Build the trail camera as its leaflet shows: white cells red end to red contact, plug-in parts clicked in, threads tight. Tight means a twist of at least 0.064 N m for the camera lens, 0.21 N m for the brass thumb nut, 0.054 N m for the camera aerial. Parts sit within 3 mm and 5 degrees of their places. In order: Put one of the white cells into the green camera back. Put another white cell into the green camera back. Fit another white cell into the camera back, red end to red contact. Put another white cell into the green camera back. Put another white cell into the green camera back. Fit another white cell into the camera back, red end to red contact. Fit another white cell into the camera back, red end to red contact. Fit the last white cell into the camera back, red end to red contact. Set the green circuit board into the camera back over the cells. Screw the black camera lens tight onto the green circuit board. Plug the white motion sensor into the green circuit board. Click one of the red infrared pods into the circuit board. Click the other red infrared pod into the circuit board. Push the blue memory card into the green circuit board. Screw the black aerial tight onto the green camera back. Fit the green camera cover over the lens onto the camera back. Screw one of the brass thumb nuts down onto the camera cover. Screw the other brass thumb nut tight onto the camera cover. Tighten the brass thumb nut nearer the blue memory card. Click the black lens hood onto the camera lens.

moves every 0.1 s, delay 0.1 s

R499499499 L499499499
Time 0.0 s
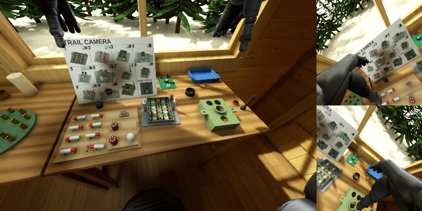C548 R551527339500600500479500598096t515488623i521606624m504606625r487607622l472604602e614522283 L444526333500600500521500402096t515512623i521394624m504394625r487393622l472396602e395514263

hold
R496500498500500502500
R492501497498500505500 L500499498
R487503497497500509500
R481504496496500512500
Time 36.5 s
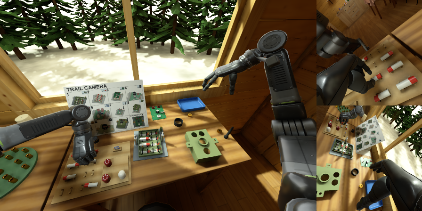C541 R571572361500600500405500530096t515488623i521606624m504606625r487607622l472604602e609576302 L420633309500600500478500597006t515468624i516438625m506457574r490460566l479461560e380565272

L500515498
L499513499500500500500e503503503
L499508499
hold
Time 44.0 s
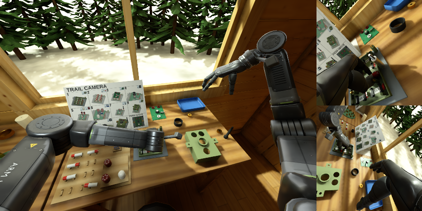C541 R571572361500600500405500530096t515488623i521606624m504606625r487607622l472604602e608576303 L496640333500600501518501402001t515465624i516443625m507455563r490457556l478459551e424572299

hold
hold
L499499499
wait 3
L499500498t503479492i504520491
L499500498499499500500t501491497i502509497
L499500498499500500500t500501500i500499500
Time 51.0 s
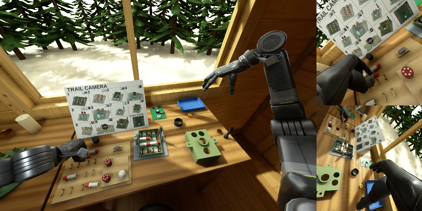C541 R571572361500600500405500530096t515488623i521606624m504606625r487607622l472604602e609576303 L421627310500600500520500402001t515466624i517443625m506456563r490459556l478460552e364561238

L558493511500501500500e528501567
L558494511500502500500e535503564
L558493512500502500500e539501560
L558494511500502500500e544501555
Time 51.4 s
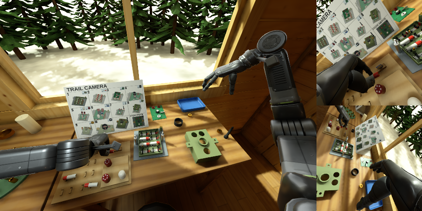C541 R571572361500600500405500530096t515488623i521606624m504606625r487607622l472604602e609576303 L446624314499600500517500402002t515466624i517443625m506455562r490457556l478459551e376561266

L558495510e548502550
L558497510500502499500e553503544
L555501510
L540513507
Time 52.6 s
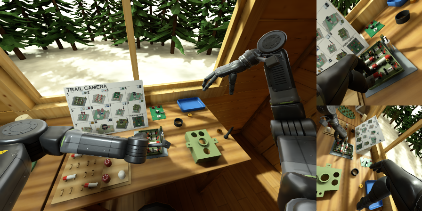C541 R571572361500600500405500530096t515488623i521606624m504606625r487607622l472604602e608576303 L484635322500600500514500401002t515466624i517443625m506455562r490457556l478459551e409571294

hold
L499498498
hold
L499499498
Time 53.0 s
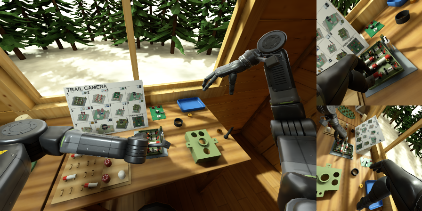C541 R571572361500600500405500530096t515488623i521606624m504606625r487607622l472604602e608576303 L484635322500600500514500401002t516466624i517443625m506455562r490457556l478459551e409571294

hold
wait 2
L499499500500499500500
L499499501500497500500e503497502
L499499501500496500500
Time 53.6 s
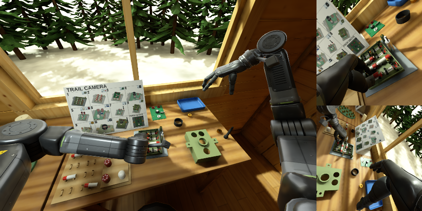C541 R571572361500600500405500530096t515488623i521606624m504606625r487607622l472604602e608576303 L483635322500600500514500401002t516466624i517443625m506455562r490457556l478459551e409571294

L500500501500496500500
L500502500
L499503500
L499504499
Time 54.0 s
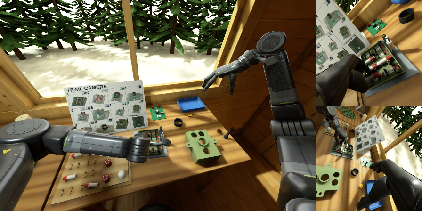C541 R571573361500600500405500530096t515488623i521606624m504606625r487607622l472604602e608576303 L484635322500600499519500402002t516466624i517443625m506455562r490457556l478459551e410572295

L499505499
L500504499
hold
hold
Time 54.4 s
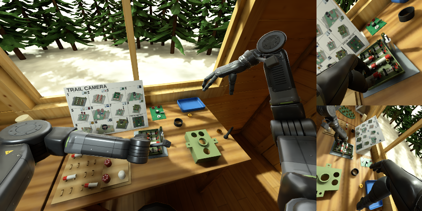C541 R571572361500600500405500530096t515488623i521606624m504606625r487607622l472604602e608576303 L484637323500600500519500402002t516466624i517443625m506455562r490457556l478459551e411573294

hold
L499500499500499500500t504478491i503521490
Lt504476491i503522490
L499502499t504476490
L499504499
L499505499
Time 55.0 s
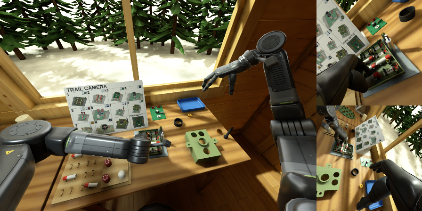C541 R571573361500600500405500530096t515488623i521606624m504606625r487607622l472604602e608576303 L484638323500600500520500402001t516466624i517444625m506455562r490457556l478459551e411573294

L499507499
L499508499
L499508499
L499509499
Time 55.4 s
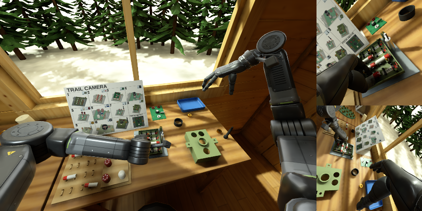C541 R571572361500600500405500530096t515488623i521606624m504606625r487607622l472604602e608576303 L484639323500600500520500402001t516466624i517443625m506455562r490457556l478459551e411574295

L498511499
L498512499t502477491i503523489
L499499499
L499499499499500500500
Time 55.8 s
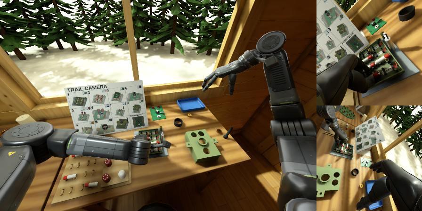C541 R571572361500600500405500530096t515488623i521606624m504606625r487607622l472604602e608576304 L484639324500600501520501402002t515466624i517444625m506455562r490457556l478459551e411575295

hold
hold
hold
hold
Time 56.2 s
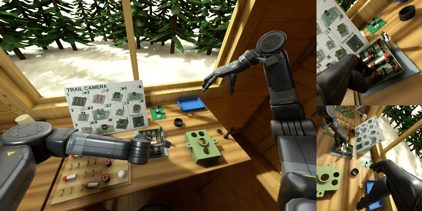C541 R571573361500600500405500530096t515488623i521606624m504606625r487607622l472604602e608576303 L484639323500600500520500402001t516466624i518443625m506455562r490457556l478459551e411575294

L499499499
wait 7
L499500499500500500500t501483494i501517493
L499501499t500495499i500505499
Lt500501500i500499500
L499500499t500501500i501499500
L499494499t500502500i500498500
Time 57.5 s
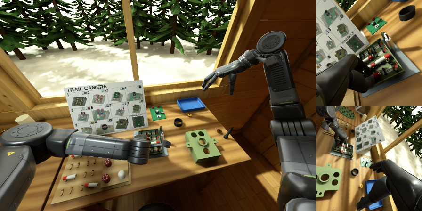C541 R571573361500600500405500530096t515488623i521606624m504606625r487607622l472604602e608576303 L483639323500600500520500402003t516467624i518442626m506455562r490457556l478459551e411575294

L499486499
L496473498
L490463498i500499500m500501502r500501501l500501501
L473463498i499498500m500501506r500501502l501502503e472475489
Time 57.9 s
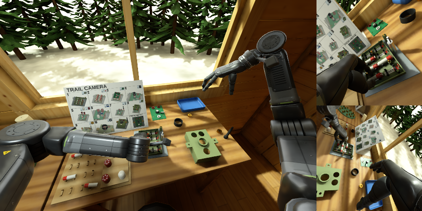C541 R571573361500600500405500530096t515488623i521606624m504606625r487607622l472604602e608576303 L483635322500600499520499402006t516468624i518440626m506455562r490457556l478459551e409572294

L454468499i498498500m500500507r500502506l501502505e457473477
L440481498i498498500m500500506r500501504e447481464
L435493497m500500502r500503504e446491455
L434503497m500500502r500502503l500500502e450497449
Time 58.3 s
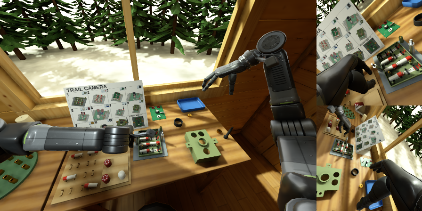C541 R571573361500600500405500530096t515488623i521606624m504606625r487607622l472604602e608576303 L466621322500600500520500402007t516469624i516438626m506456569r490459561l479461556e393562285

L434507498m500500502r500501503e454499444
L435509498l500500502e462499443
L436511497m500500502r500499502e469501443
L443513497m500500502l501500502e477502450
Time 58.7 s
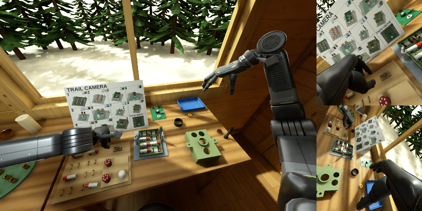C541 R571572361500600500405500530096t515488623i521606624m504606625r487607622l472604602e609576303 L439623322500600500520500402007t516469624i516437626m506456572r490461564l478461558e373561262

L452516498e485503461
L469519499m500500501r500500501e492505477
L484519499e497506490
L494512499e499504497
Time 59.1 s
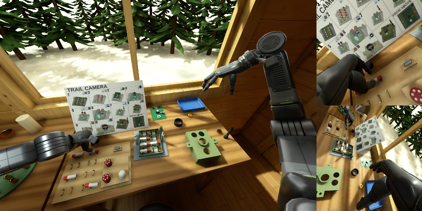C541 R571573361500600500405500530096t515488623i521606624m504606625r487607622l472604602e609576303 L419630322500600500520500402007t516469624i516437626m507456574r490460566l479461560e367563245

L498504499e500500500
hold
hold
hold
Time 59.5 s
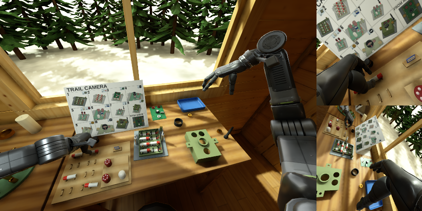C541 R571572361500600500405500530096t515488623i521606624m504606625r487607622l472604602e609576303 L417633321500600500520500402007t516469624i516437626m507456574r490460566l479461560e366563245

hold
L501499500
hold
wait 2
L500505499t499502501i499498500
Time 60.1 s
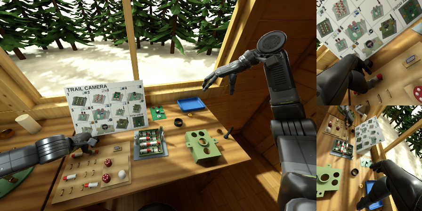C541 R571572361500600500405500530096t515488623i521606624m504606625r487607622l472604602e609576303 L417633322500600500520500402007t516469624i516437626m507456574r490460566l479461560e366563245

L500511499
L500514499t500501500
L500513499
L500508499501500500500
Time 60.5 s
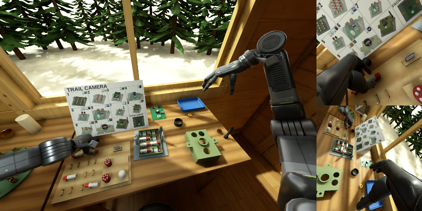C541 R571572361500600500405500530096t515488623i521606624m504606625r487607622l472604602e609576303 L417637322500600500520500402009t515471625i515436626m507456574r490460566l479461560e367565246

hold
hold
hold
L500499499500499500500t500495500i501506500
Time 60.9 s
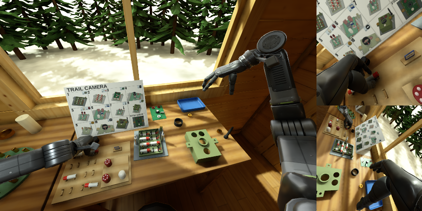C541 R571572361500600500405500530096t515488623i521606624m504606625r487607622l472604602e609576303 L417640322500600500520500402009t515470624i515436626m507456574r490460566l479461560e367566246

hold
Li501506500
Lt500501500i501506500
Lt500496499i500505499
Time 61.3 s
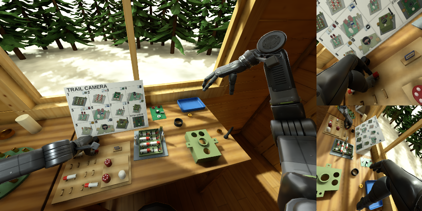C541 R571572361500600500405500530096t515488623i521606624m504606625r487607622l472604602e609576303 L417640322500600500521500402004t515468625i516441626m507456574r490460566l479461560e367566246

Lt501489497i502510496m500500498r500499498l500500498
Lt502481494i503515493m500500497r500500497l500500497
Li503515493m500500497r500500497
Lt502481494i502516494m500500497r500500497l501500497
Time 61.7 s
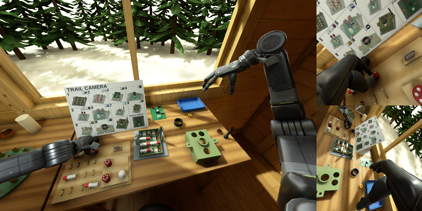C541 R571572361500600500405500530096t515488623i521606624m504606625r487607622l472604602e609576303 L417640322500600500521500402002t515467624i517443625m507456572r490460564l479461557e367566246

Lm500500497r500500497
L500498500m500500497r500500497l501499498
L499494500m500500497r500500497l500500498
L500487500500501500500
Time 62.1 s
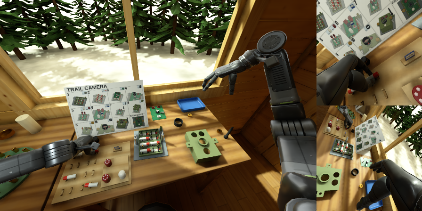C541 R571572361500600500405500530096t515488623i521606624m504606625r487607622l472604602e609576303 L417639322500600500521500402002t515466624i516443626m507456568r491460560l479460555e367566246

L506478502m500500497r500499497l500500498
L515472506
L529472513500501500500t502483494i503517493m500500497
L542476518m500499498r499499499l500499499e516490542
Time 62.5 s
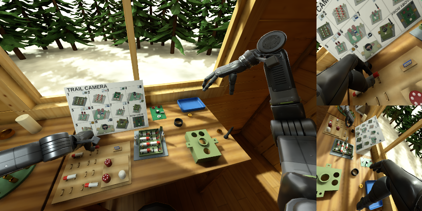C541 R571572361500600500405500530096t515488623i521606624m504606625r487607622l472604602e609576303 L422630324500600500520500402001t515466624i516443626m507456565r491459557l479460552e367564248

L550481521500501500500
L552485523500501500500
L553488523500502500500r500498499l500499499
L553489522500502500500e538497547
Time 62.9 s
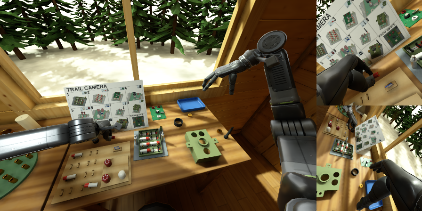C541 R571572361500600500405500530096t515488623i521606624m504606625r487607622l472604602e609576303 L443623333500600500518500402002t515466624i518443626m507455563r490458556l478459552e377561267

L553491522e540496543
L553494522500502499500e545498540
L552502522e544504534
L549509521501501500500t503482494e544509529
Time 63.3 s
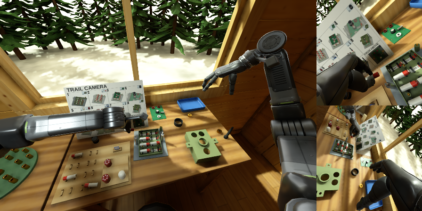C541 R571572361500600500405500530096t515488623i521606624m504606625r487607622l472604602e609576303 L466620343500600499516499401002t515466624i518443626m507455563r490457556l478458551e394560286

L537520516501501500500e536516520
L524529509e526519512
L510530504e514518505
L501523500e506514501
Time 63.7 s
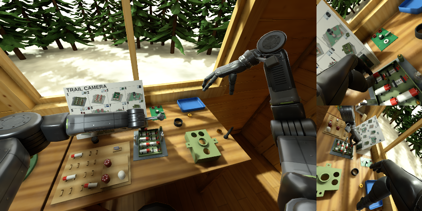C541 R571573361500600500405500530096t515488623i521606624m504606625r487607622l472604602e608576302 L480630349500600499514499401002t515466624i518443626m507455563r490457556l478458551e410566295

L498513499
L499504499
hold
Lt504482494
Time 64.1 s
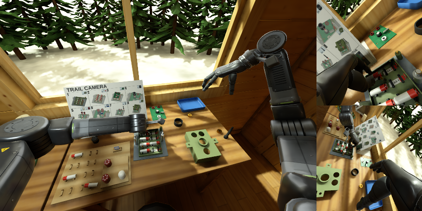C541 R571572361500600500405500530096t515488623i521606624m504606625r487607622l472604602e608576303 L480635349500600500515500401002t515466624i518443626m507455563r490457556l478458551e411570295

hold
hold
hold
L498498498
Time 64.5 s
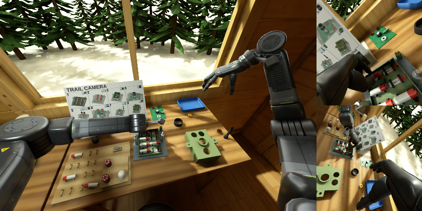C541 R571572361500600500405500530096t515488623i521606624m504606625r487607622l472604602e608576302 L480635349500600500514500401002t516466625i518443626m507455563r490457556l478458551e411570295

hold
hold
hold
L499500500500499500500
L499501500500497500500
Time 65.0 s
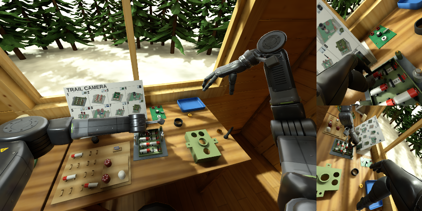C541 R571572361500600500405500530096t515488623i521606624m504606625r487607622l472604602e608576303 L480635349500600500515500401002t516466625i518443626m507455563r490457556l478458551e411570295

L499502499500496500500
L500502499
L500503499
L499504499
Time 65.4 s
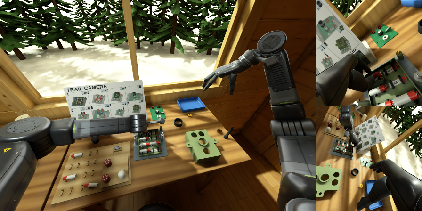C541 R571572361500600500405500530096t515488623i521606624m504606625r487607622l472604602e608576303 L480636349500600500519500402002t516466625i518443626m507455563r490457556l478458551e412571295

L499503499
hold
hold
Lt505476490i503522490
L499500499500499500500t505474489i503523489
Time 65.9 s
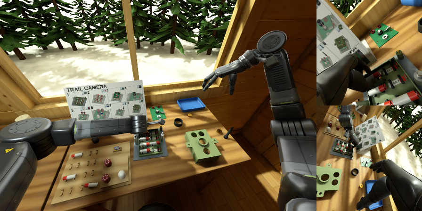C541 R571572361500600500405500530096t515488623i521606624m504606625r487607622l472604602e608576303 L480637349500600500518500402002t516466625i517443626m507455563r490457556l478458551e412572295

L499501499
L499503499500500500500
L499505498
L499507498
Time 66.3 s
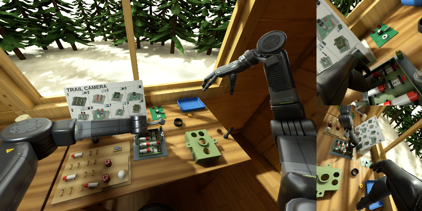C541 R571572361500600500405500530096t515488623i521606624m504606625r487607622l472604602e608576303 L480638349500600500519500402002t516466624i516443625m507455563r490457556l478458551e412572295

L499508499
L499510499
L499511498
L499511498
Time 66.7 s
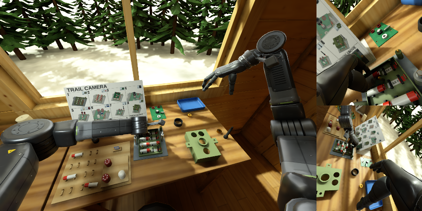C541 R571572361500600500405500530096t515488623i521606624m504606625r487607622l472604602e608576303 L480639350500600500519500402002t516466624i516443625m507455563r490457556l478458551e412573296

L499511498
L499499500500500500500t502475490i505524489
L499498499
hold
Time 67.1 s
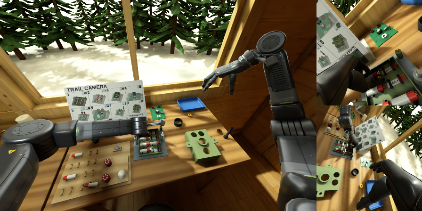C541 R571573361500600500405500530096t515488623i521606624m504606625r487607622l472604602e608576303 L480639350500600500519500402002t516466624i516443625m507455563r490457556l478458551e412573295

L499499499500500500500
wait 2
L499500499t502478492i504521491
Lt501491497i502509497
Lt500501500i500499500
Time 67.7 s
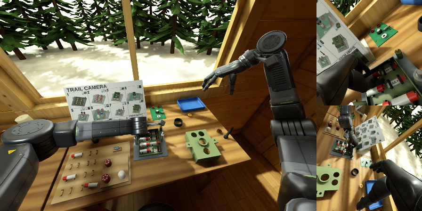C541 R571572361500600500405500530096t515488623i521606624m504606625r487607622l472604602e608576303 L480639349500600500519500402002t515466624i516443625m507455563r490457556l478458551e412573295

L498499499t500501500
L499494499t500501500i499498500
L499486499t500502500i499497500
L497474498
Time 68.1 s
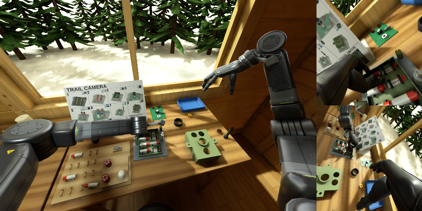C541 R571572361500600500405500530096t515488623i521606624m504606625r487607622l472604602e608576303 L480638349500600500519500402005t516468624i516441625m507455563r490457556l478458551e412573295

L493464496i500498500m500501503r500502502l500501502
L480461491i500498500r500501504l500501503e480476493
L464464485499499500500t500499500m500501507r500503505l500500504e466475484
L450474479m500500505r500501506l500500504e456482474
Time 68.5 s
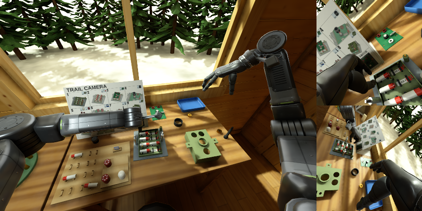C541 R571573361500600500405500530096t515488623i521606624m504606625r487607622l472604602e608576302 L474624347500600500519500402008t515470624i516438625m507456566r490458559l478459553e407566294

L443486476500499500500l500501502e453491466
L441495476500499500500m499500502r500499503l500500502e453495460
L442500476m499500502r500500502e457498456
L442504476499499500500m500500502r500500502l501500502e460500452
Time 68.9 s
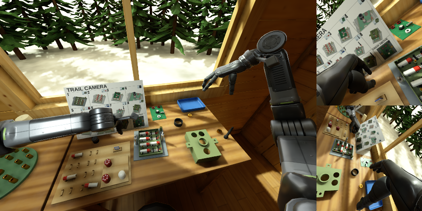C541 R571572361500600500405500530096t515488623i521606624m504606625r487607622l472604602e609576303 L451619338500600500520500402007t515469624i516438625m506456571r490459564l478460557e387560280

L441506476500498500500m500500502l501501503e464500448
L441507476m500500502l500500501
L442507476500499500500m500500502l500501501
L441508475499499500500
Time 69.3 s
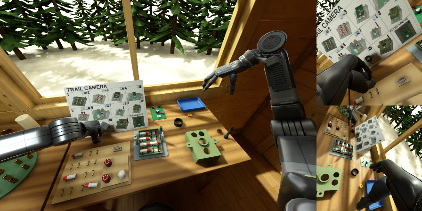C541 R571572361500600500405500530096t515488623i521606624m504606625r487607622l472604602e609576303 L426621328500600500522500403007t515469624i516438625m506456573r490459566l478460559e371561257

L444509477
L450512479500499500500
L460516483
L475520489500499501500
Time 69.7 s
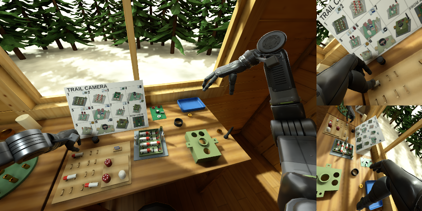C541 R571572361500600500405500530096t515488623i521606624m504606625r487607622l472604602e609576303 L403626319501600500524500403007t515469624i516438625m506456574r490459566l478461559e364562234

L488520495
L496512499
hold
hold
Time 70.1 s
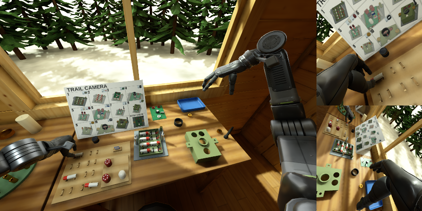C541 R571572361500600500405500530096t515488623i521606624m504606625r487607622l472604602e609576303 L398633317500600500524500403007t515469624i516438625m506456574r490459566l478461559e363563229

hold
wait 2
L502500500e500497503
hold
hold
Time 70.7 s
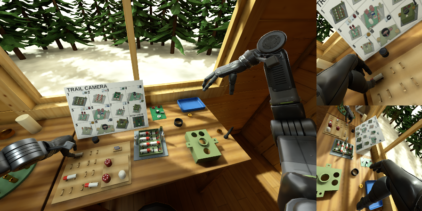C541 R571572361500600500405500530096t515488623i521606624m504606625r487607622l472604602e609576303 L399633317500600500524500403007t515469624i516438625m506456574r490459566l478461559e363563229

hold
L500505500500501500500t499502500i499498500
L500511501500502499500
L500514500500502499500t500501500
